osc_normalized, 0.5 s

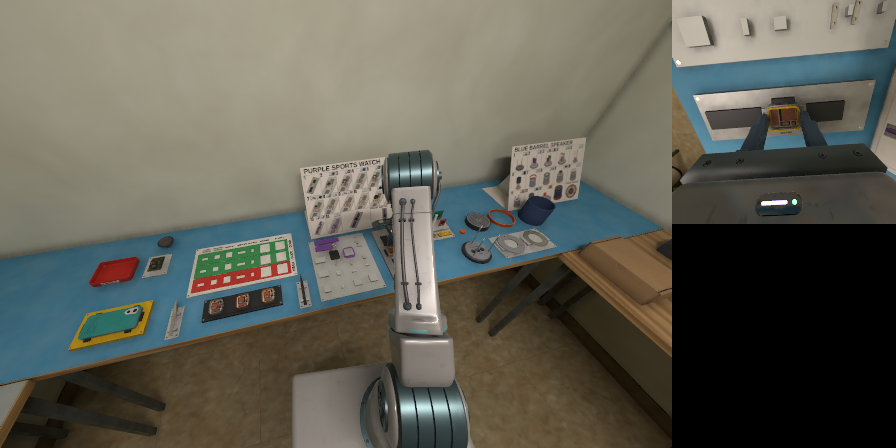R 592 -164 31, 0 0 -100, 99 12 0, 46. Base. Camera 5 140 771, 71 -9 -70, -13 -99 0

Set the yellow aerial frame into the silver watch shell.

[0.013, 0.004, 0.005, 0.000, 0.000, 0.000, 0.20, 0.000, 0.000, 0.000]
